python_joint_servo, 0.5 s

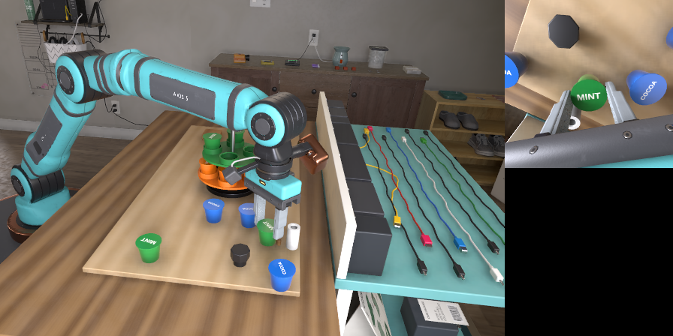R joints 34 39 54 0 87 -74, 861 -535 59, 0 0 -100, -64 77 0, 47. Camera 820 -1137 492, 0 89 -45, 100 2 4
arm.servo_j([0.590, 0.679, 0.946, 0.002, 1.512, -1.287])
arm.gripper.move(0.047)

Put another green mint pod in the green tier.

arm.servo_j([0.528, 0.574, 0.985, 0.003, 1.579, -1.042])
arm.gripper.move(0.045)
